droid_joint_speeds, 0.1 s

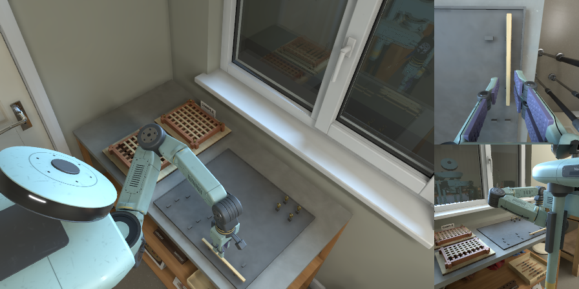R joints -48 108 74 135 66 89 -7, 516 -126 94, 0 1 -100, -99 -14 0, 26. Torso joints 618. Base. Camera 141 -542 1250, 41 52 -75, 81 -58 4

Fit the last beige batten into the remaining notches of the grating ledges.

[0.47, 0.01, 0.34, -0.13, 0.21, -0.19, -0.26, 0.78, 0.004, 0.000, 0.000, 0.00]
